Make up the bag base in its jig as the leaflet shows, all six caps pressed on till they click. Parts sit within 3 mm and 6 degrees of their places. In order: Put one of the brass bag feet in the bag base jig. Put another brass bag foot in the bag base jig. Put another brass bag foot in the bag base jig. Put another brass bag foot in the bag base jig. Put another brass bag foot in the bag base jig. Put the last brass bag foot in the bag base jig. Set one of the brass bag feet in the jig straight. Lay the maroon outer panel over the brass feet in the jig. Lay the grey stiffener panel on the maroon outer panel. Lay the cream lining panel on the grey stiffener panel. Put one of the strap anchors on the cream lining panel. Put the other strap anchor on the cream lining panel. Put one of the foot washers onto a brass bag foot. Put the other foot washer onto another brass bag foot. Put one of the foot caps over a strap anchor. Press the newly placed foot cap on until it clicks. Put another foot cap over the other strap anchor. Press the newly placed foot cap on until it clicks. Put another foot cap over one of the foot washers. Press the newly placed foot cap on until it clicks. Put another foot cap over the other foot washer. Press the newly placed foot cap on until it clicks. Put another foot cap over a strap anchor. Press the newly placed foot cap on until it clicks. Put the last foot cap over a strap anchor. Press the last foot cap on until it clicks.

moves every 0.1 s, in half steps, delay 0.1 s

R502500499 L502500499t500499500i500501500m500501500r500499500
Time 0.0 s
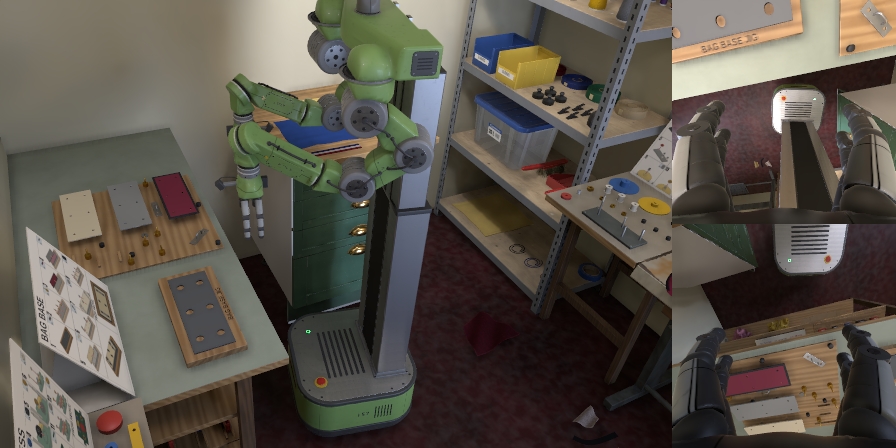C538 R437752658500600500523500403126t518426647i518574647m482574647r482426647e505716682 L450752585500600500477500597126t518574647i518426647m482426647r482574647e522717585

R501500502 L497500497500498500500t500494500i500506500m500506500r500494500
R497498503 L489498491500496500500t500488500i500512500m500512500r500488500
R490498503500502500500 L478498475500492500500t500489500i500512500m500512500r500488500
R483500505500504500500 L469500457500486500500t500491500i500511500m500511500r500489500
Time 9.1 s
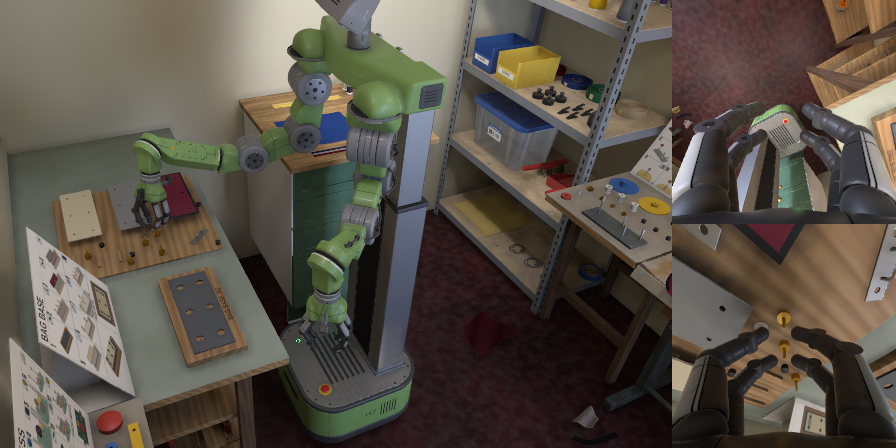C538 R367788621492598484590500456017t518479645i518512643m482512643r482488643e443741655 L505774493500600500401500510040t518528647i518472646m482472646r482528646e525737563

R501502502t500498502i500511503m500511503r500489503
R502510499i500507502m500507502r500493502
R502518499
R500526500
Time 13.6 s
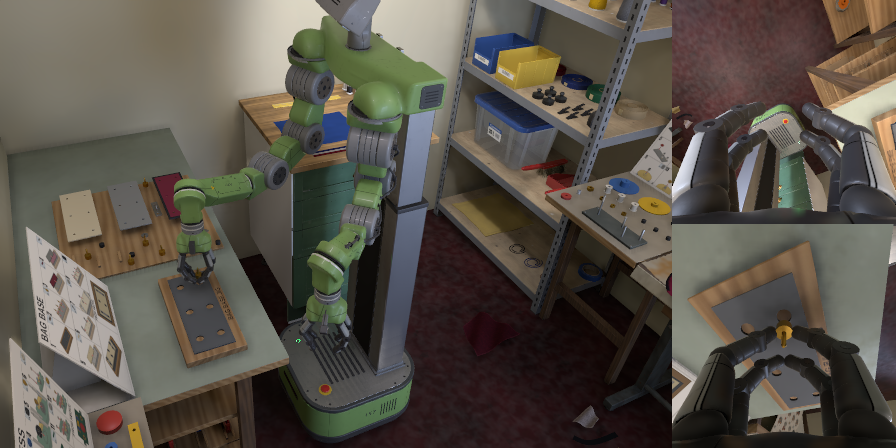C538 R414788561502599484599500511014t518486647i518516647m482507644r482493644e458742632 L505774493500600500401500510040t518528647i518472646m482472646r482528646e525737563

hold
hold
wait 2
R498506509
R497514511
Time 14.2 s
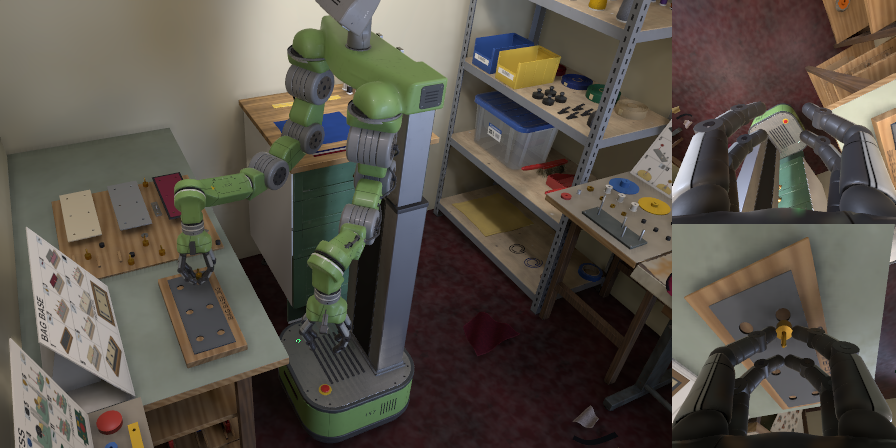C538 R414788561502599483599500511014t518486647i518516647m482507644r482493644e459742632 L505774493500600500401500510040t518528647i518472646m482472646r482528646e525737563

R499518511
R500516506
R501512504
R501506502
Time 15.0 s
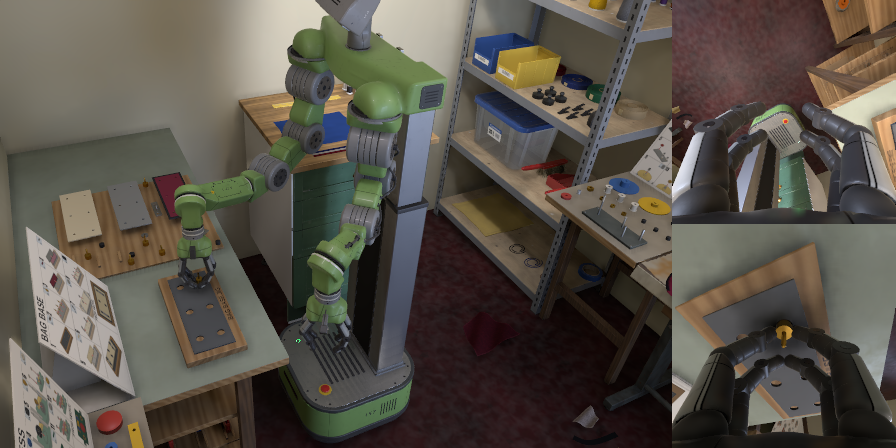C538 R413794563502599483599500511014t518485647i518516647m482507644r482493644e459744634 L505774493500600500401500510040t518528647i518472646m482472646r482528646e525737563

R501500502t500502499i500498499
Rt500499500i500501500m500501500r500499500
Rt500499500i500501500m500502500r500498500
Rt500498500i500502500m500503500r500497500e503490503
Rt500497500i500503500m500503500r500497500
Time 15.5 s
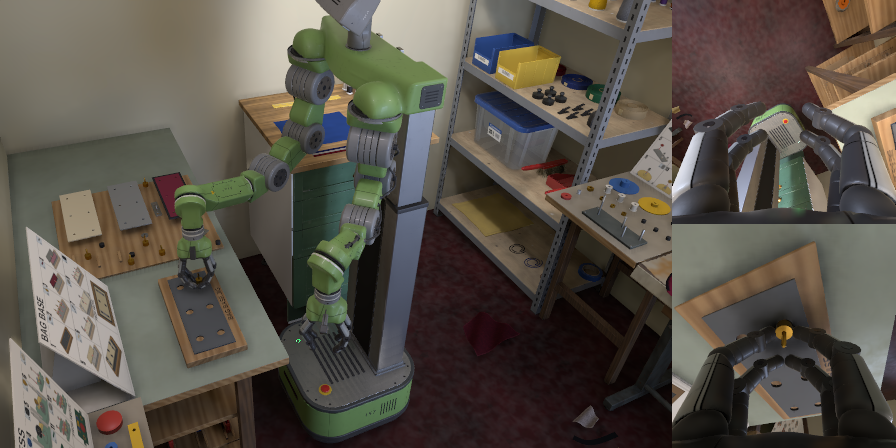C538 R413794562502599483599500511017t518484647i518517647m482508644r482492644e459744634 L505774493500600500401500510040t518528647i518472646m482472646r482528646e525737563

Rt500494500i500506500m500507501r500493501
Rt500493500i500507500m500509502r500491502
Rt500493500i500507500m500509502r500491502
Ri500505500m500507502r500493502
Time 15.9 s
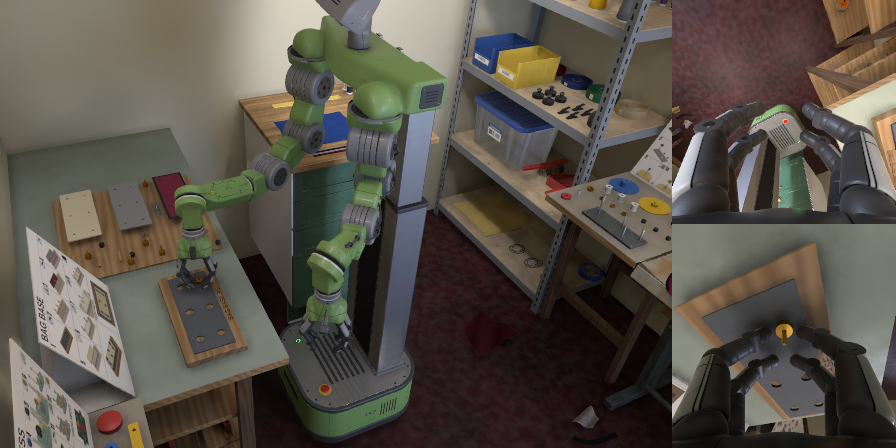C538 R413794563502599483599500511028t518478647i518522647m482516645r482484645e459743634 L505774493500600500401500510040t518528647i518472646m482472646r482528646e525737563

Ri500504500
hold
Rt500501500i500499500m500499500r500501500
Rt500505499i500493499m500494499r500506499
Rt500504499i500494499m500496499r500504499
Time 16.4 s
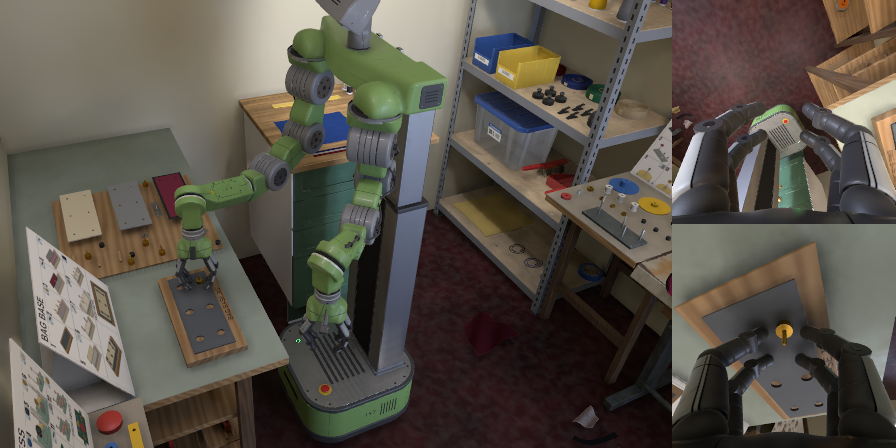C538 R413794563502599483599500511033t518476647i518525646m482520646r482480646e459743634 L505774493500600500401500510040t518528647i518472646m482472646r482528646e525737563

R501498504r500503499
R501488504i500499500m500501500r500499500
R501476502t500498501i500502501m500504501r500496501
R502460501t500497501i500503501m500506501r500493501
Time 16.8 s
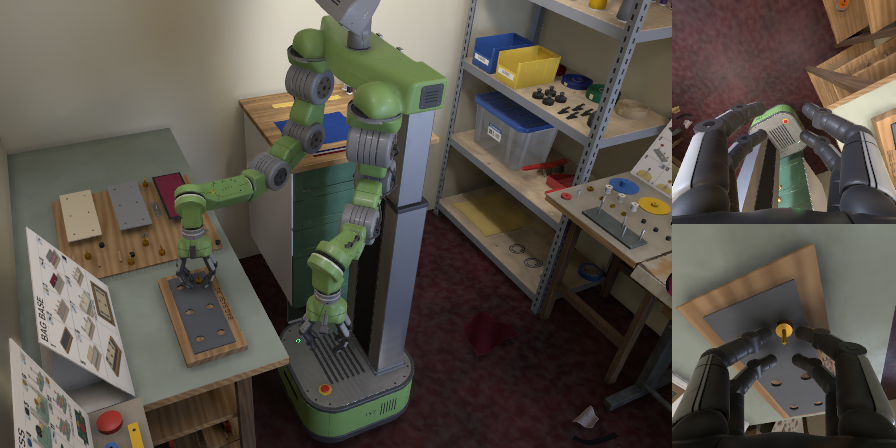C538 R413793563502599483599500511025t518479646i518520646m482517646r482483646e459743634 L505774493500600500401500510040t518528647i518472646m482472646r482528646e525737563

R499452504t500499501i500501501m500504501r500496501
R483460519
R465472537
R443484556500502500500
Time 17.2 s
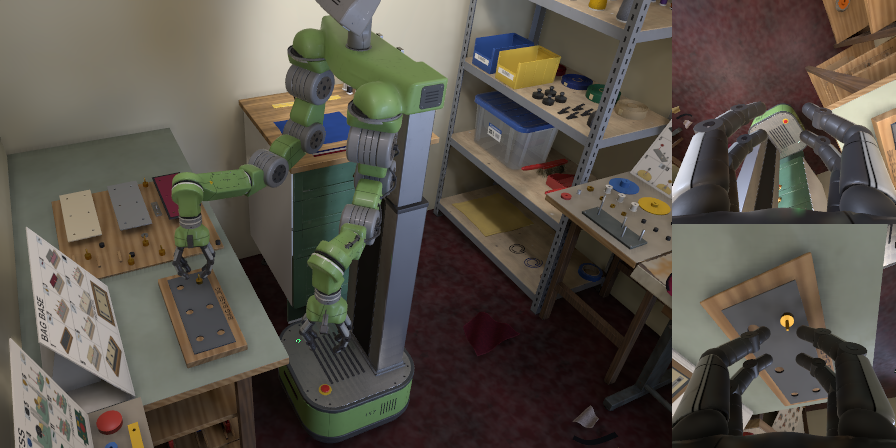C538 R411785565502599483599500511028t518478647i518522647m482522647r482478647e458740634 L505774493500600500401500510040t518528647i518472646m482472646r482528646e525737563

R430490568
R424494576500502500500
R424498577500504500500
R424504577
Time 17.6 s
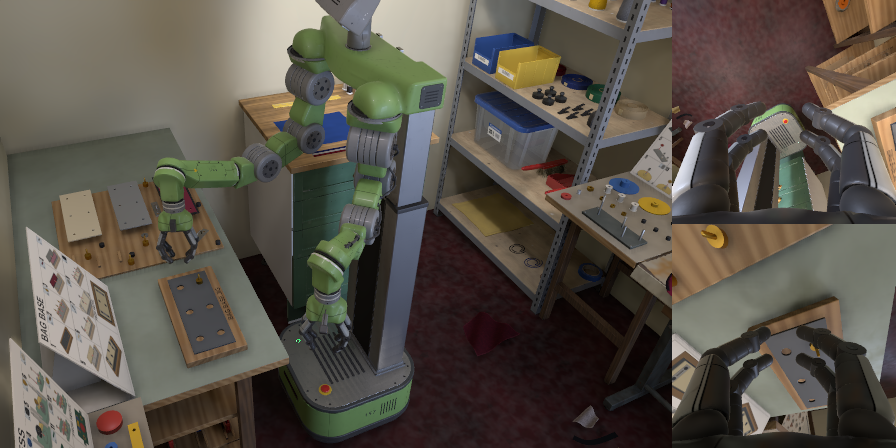C538 R396783579502598482600500509028t518478647i518522647m482522647r482478647e453739639 L505774493500600500401500510040t518528647i518472646m482472646r482528646e525737563

R424508576501502502500
R434514567501502502500
R447518554
R466518535501502502500
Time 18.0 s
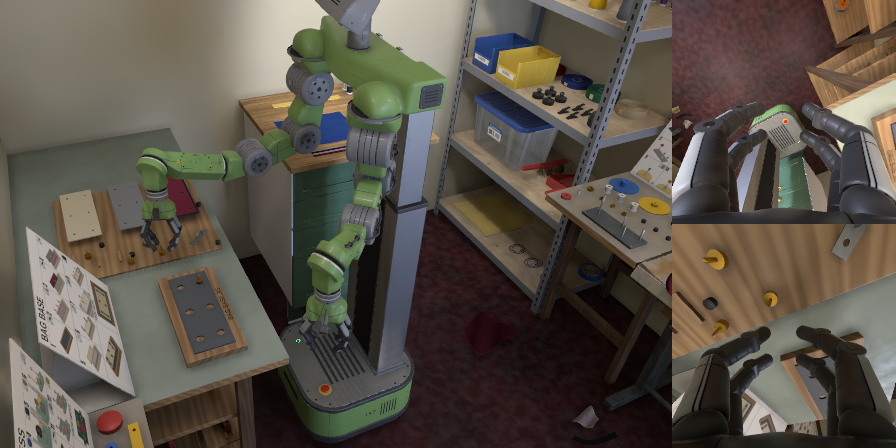C538 R381785594502598482600500508028t518478647i518522647m482522647r482478647e446738644 L505774493500600500401500510040t518528647i518472646m482472646r482528646e525737563

R483516519
R494510508
hold
hold
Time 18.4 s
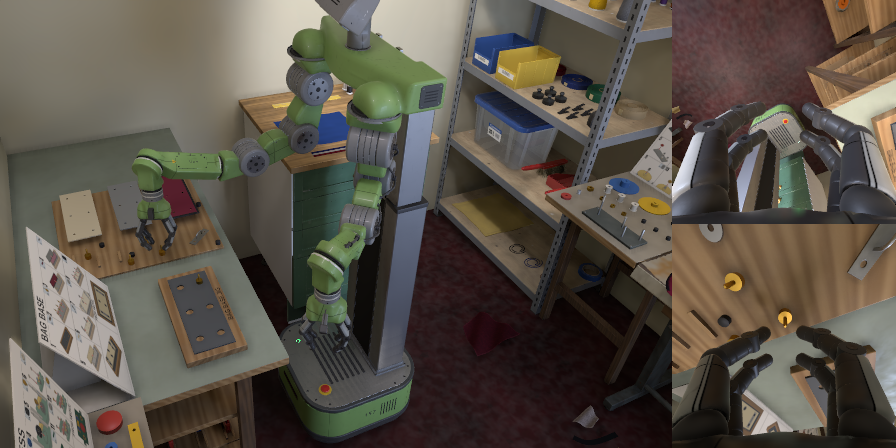C538 R378788597501598483600500507028t518478647i518522647m482522647r482478647e443739646 L505774493500600500401500510040t518528647i518472646m482472646r482528646e525737563

hold
R503508503
R503520503
R503528503
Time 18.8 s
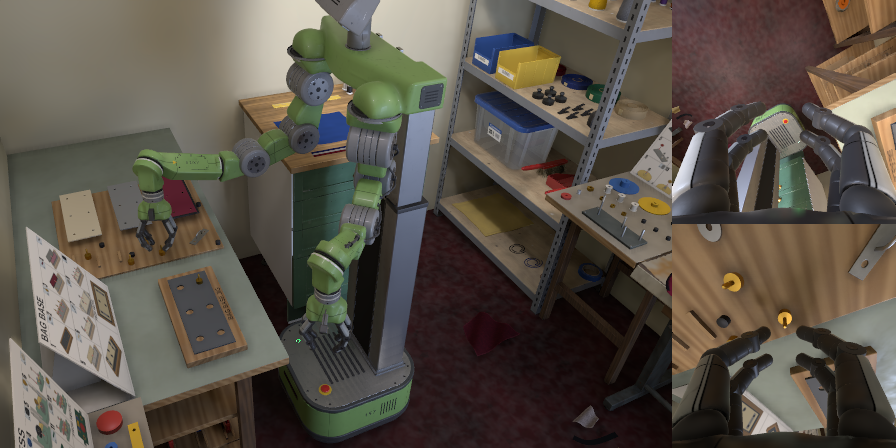C538 R378790597501598483600501507028t518478647i518522647m482522647r482478647e444739646 L505774493500600500401500510040t518528647i518472646m482472646r482528646e525737563

R502528501
R502528501
R501524502
R501516502500502500500
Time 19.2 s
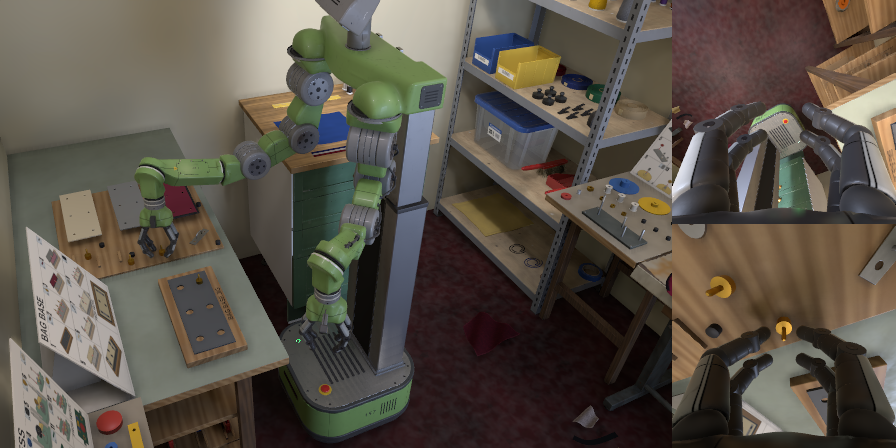C538 R378796597501598483600500507028t518478647i518522647m482522647r482478647e444741646 L505774493500600500401500510040t518528647i518472646m482472646r482528646e525737563

R501508502
hold
hold
Rt500504500i500497500m500497500r500503500
Rt500506500i500495500m500495500r500505500
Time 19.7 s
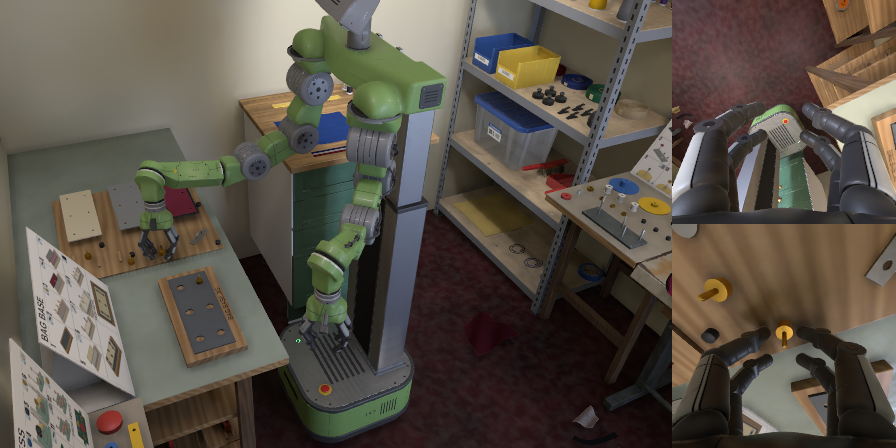C538 R378798597501599483600500506028t518478647i518522647m482522647r482478647e444742646 L505774493500600500401500510040t518528647i518472646m482472646r482528646e525737563

Rt500506500i500495500m500495500r500505500
Rt500506500i500495500m500495500r500505500
Rt500505500i500495500m500495500r500505500
Rt500502499i500498499m500499499r500501499
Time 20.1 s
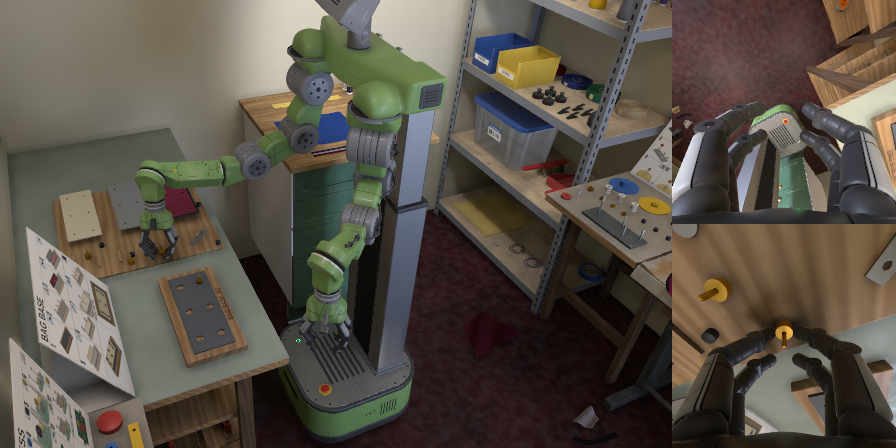C538 R378798597501599483600500506017t518484647i518517647m482517647r482483647e444742646 L505774493500600500401500510040t518528647i518472646m482472646r482528646e525737563

Rt500504498i500493497m500495498r500505498
Rt500506497i500490496m500493497r500507497
hold
Rt500507498
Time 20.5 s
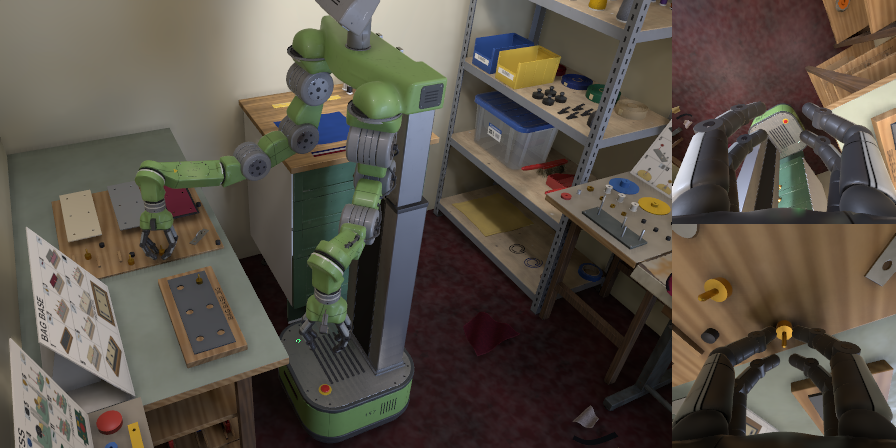C538 R378798597501599483600500506015t518485647i518516647m482512645r482488645e444742646 L505774493500600500401500510040t518528647i518472646m482472646r482528646e525737563

hold
hold
R502488501
R504476499
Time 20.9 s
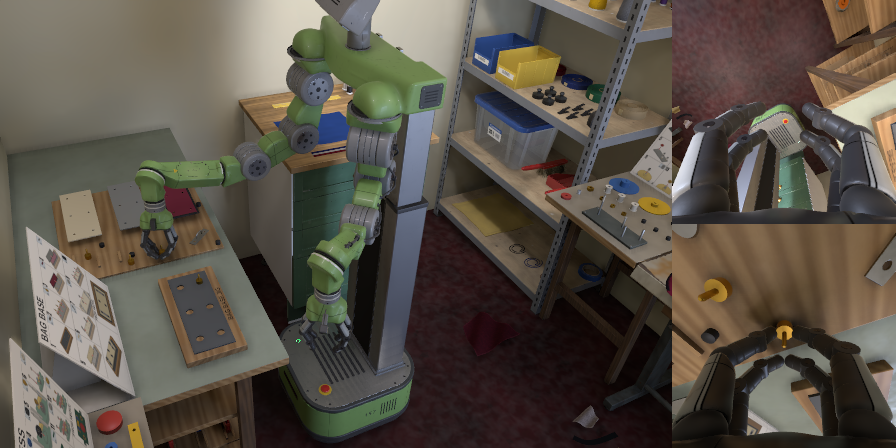C538 R378798597501599483600500506014t518486647i518516647m482508644r482492644e444742646 L505774493500600500401500510040t518528647i518472646m482472646r482528646e525737563

R511460487
R519450472500498500500
R531450448
R543456425500498500500
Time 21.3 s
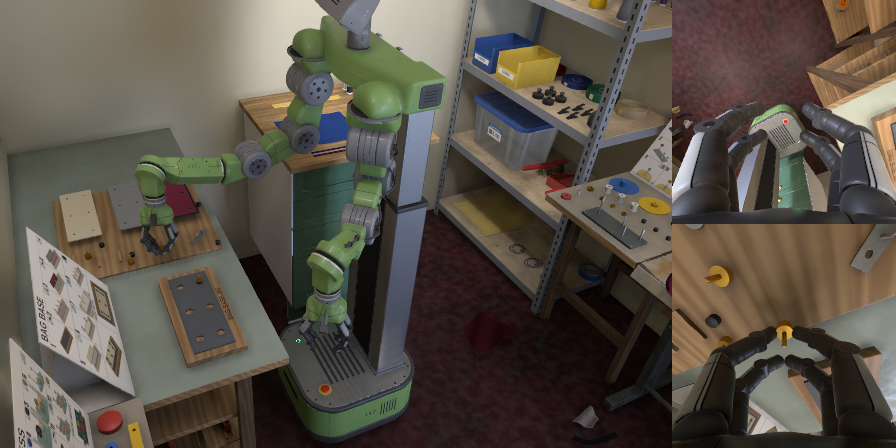C538 R380790594501598483600501506014t518486647i518516647m482508644r482492644e445740645 L505774493500600500401500510040t518528647i518472646m482472646r482528646e525737563

R550470413499496498500
R554486412
R554496412500498500500
R552502413498498501500
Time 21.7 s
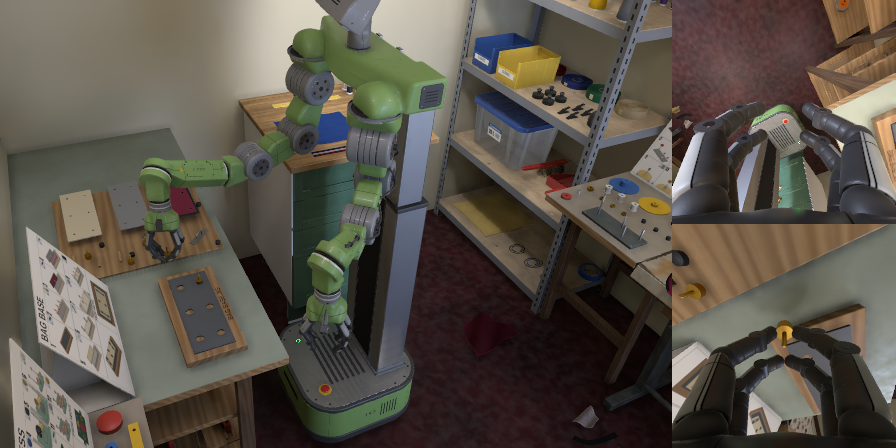C538 R390784577502599483600500508014t518486647i518516647m482508644r482492644e447737636 L505774493500600500401500510040t518528647i518472646m482472646r482528646e525737563

R547506422498498501500
R539510439
R527512461
R513512480
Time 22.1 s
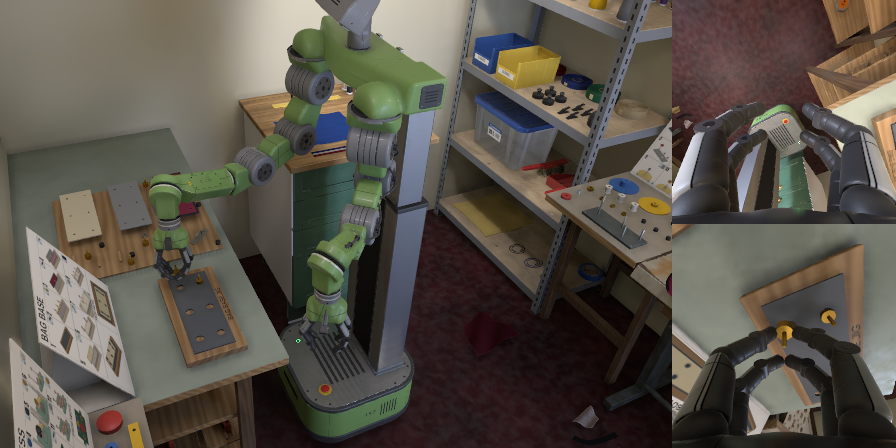C538 R399786560501599483600500510014t518486647i518516647m482508644r482492644e449736627 L505774493500600500401500510040t518528647i518472646m482472646r482528646e525737563

R506506492
R502502501498498501500
Re498486501
hold
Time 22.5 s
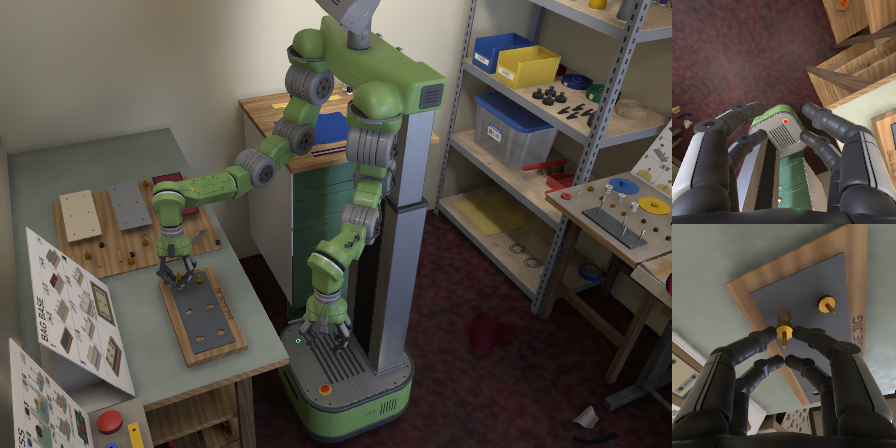C538 R401788556501599483599500510014t518486647i518516647m482508644r482492644e450736626 L505774493500600500401500510040t518528647i518472646m482472646r482528646e525737563

hold
R501508502
R501516502
R501520502
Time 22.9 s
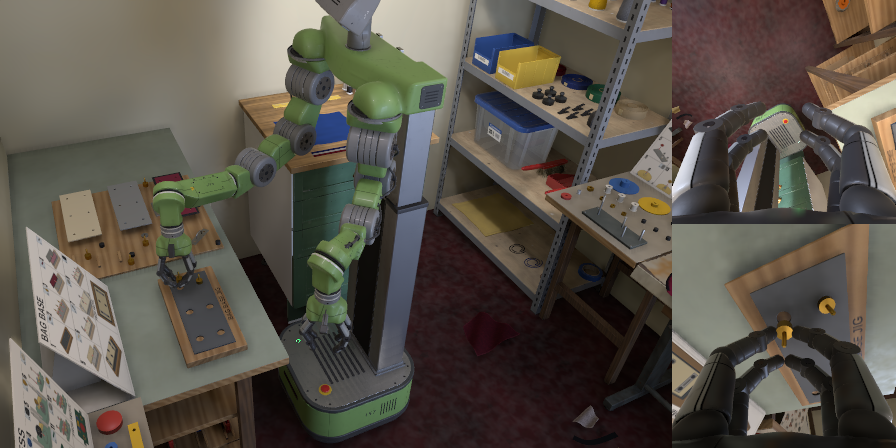C538 R401788557501598483599500510014t518486647i518516647m482508644r482492644e450735626 L505774493500600500401500510040t518528647i518472646m482472646r482528646e525737563

R501518502
R501514504
R501508504
R501504502
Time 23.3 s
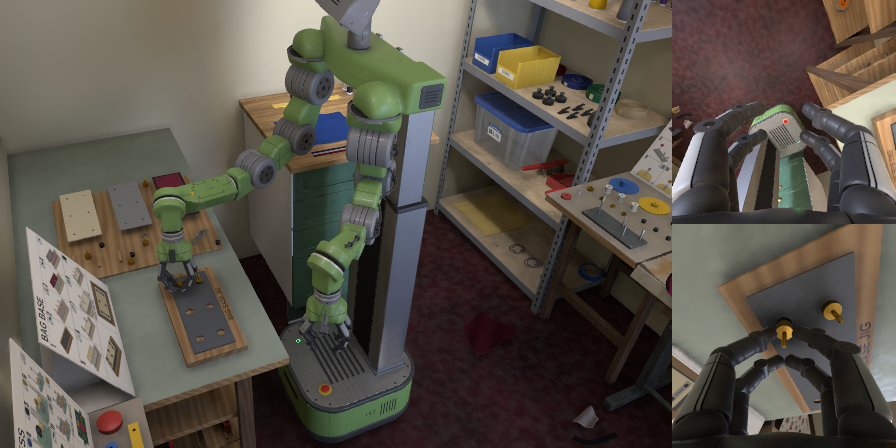C538 R401792556502598483599500510014t518486647i518516647m482508644r482492644e450737626 L505774493500600500401500510040t518528647i518472646m482472646r482528646e525737563

R501504502
R501504504
R501502504t500505498i500493498
Rt500502499i500498499
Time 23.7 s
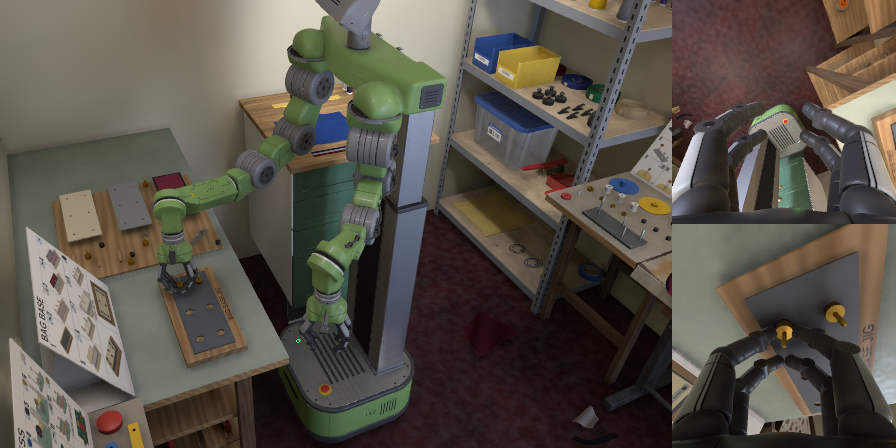C538 R401794557501598483599500510014t518486647i518516647m482508644r482492644e450737626 L505774493500600500401500510040t518528647i518472646m482472646r482528646e525737563

Rt500499500i500501500m500501500r500499500
Rt500499500i500501500m500502500r500498500
Rt500498500i500502500m500503500r500497500
Rt500497500i500502500m500503500r500497500
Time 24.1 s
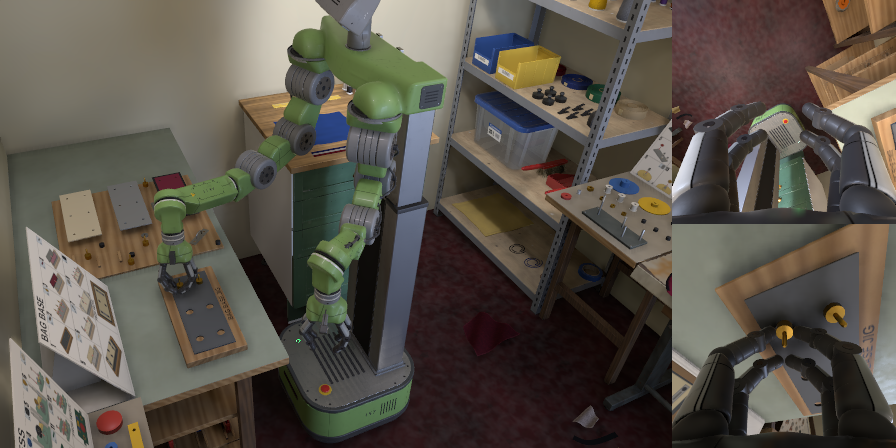C538 R401794557501598483599500510017t518484647i518518647m482509644r482491644e450737626 L505774493500600500401500510040t518528647i518472646m482472646r482528646e525737563

Rt500493500i500506500m500507501r500493501
Ri500506500m500509502r500491502
Ri500506500m500509502r500491502
Ri500504500m500506502r500494502
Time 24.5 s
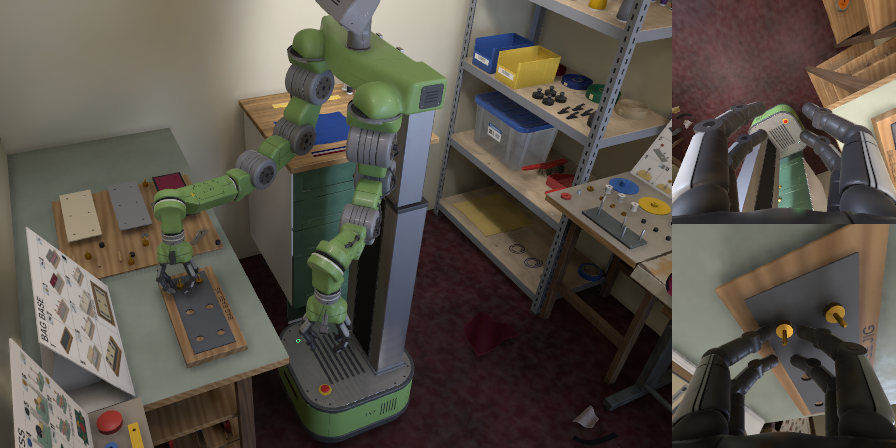C538 R401794557501598483599500510029t518478647i518523647m482516645r482483645e450737626 L505774493500600500401500510040t518528647i518472646m482472646r482528646e525737563

Ri500503500m500504501r500496501
Rt500501500
hold
Ri500499500
hold
R501498502t500499499m500501500r500499500
R501490502
R501478502t500499500
